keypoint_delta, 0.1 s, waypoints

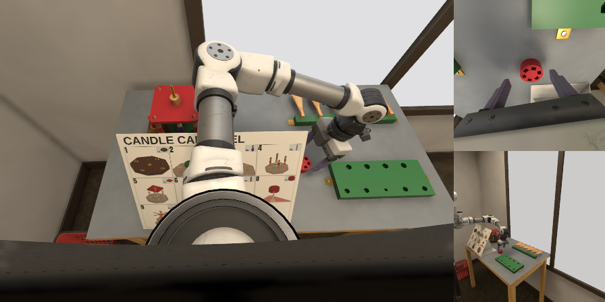R 261 599 329, -30 95 -7, 24 1 -97, 80. Base. Head -2 60. Camera 657, 0 87 50, 100 0 0

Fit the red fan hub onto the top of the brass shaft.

R493522495 B500500500 E500498
